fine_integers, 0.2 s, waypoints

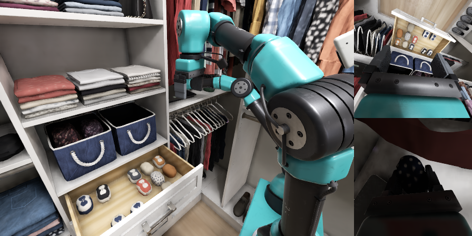R 805 -459 1250, 30 -80 -52, -94 -32 -5, 53. L 417 165 1410, 0 0 -100, 0 100 0, 94. Camera 132 618 1572, 53 -72 -45, -80 -60 0
80480,-45915,124967,19006,-13977,11052,5323,41728,16482,141001,4,31414,-14,9400

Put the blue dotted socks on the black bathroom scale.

82857,-42912,125550,19043,-13774,12560,5024,41727,16494,141000,1,31413,-18,9400
